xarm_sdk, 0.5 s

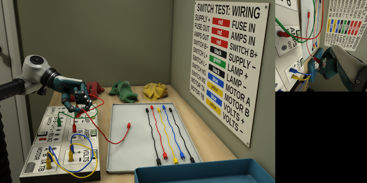R 352 -500 152, -5 -80 -59, 100 -6 1, 0, tips 17 38 106, 19 52 108, 7 45 63, -10 43 56, -22 42 51. Base. Camera 45 -1314 503, 51 80 -31, 84 -54 0
arm.set_servo_cartesian([351.7, -499.8, 151.8, 179.2, 53.5, 85.7])
arm.set_gripper_position(0)
arm.move_thumb(16.8, 38.0, 106.4)
arm.move_index(19.0, 51.9, 108.2)
arm.move_middle(6.6, 44.7, 62.7)
arm.move_ring(-9.8, 43.3, 55.9)
arm.move_little(-22.3, 42.0, 50.5)
base.move(0.0, 0.0, 0.0)

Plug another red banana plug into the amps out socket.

arm.set_servo_cartesian([341.4, -487.2, 96.5, 180.0, 53.8, 86.6])
arm.move_thumb(19.0, 50.0, 99.5)
arm.move_index(21.8, 40.0, 100.2)
arm.move_middle(6.6, 44.7, 62.6)
arm.move_ring(-9.9, 43.5, 55.9)
arm.move_little(-22.1, 42.0, 50.4)
base.move(0.1, 0.0, 0.0)
